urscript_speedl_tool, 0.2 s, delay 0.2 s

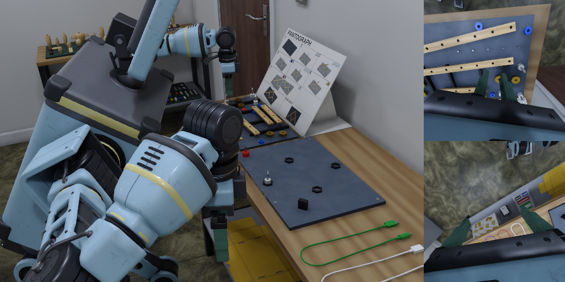R -21 513 612, 0 100 -1, 3 1 100, 110. L 16 655 1593, 0 100 -1, -1 1 100, 25. Base. Camera 744, -4 48 88, 100 8 0

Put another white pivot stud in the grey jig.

speedl(in_tool([0.000, 0.000, 0.000, 0.00, 0.00, 0.00]), a=5) # right
rq_move(0) # right
speedl(in_tool([0.010, 0.125, 0.047, 0.00, -0.01, -0.18]), a=5) # left
rq_move(198) # left
set_base([0.000, 0.000, 0.00])
